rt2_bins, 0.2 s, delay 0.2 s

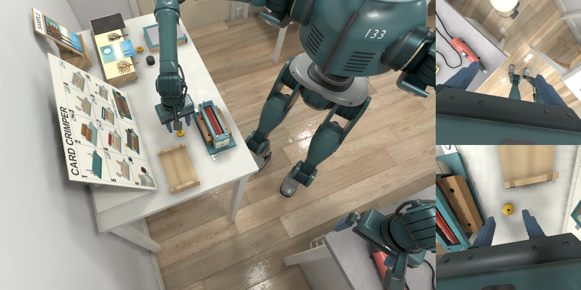R 464 -306 59, 0 0 -100, 89 -46 0, 53. L 498 299 202, 0 0 -100, 0 -100 0, 110. Base. Camera 761 78 832, -37 -27 -89, -61 79 1

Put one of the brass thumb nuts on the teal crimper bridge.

0 128 128 123 128 128 128 131 128 128 128 128 128 128 0 128 128 128
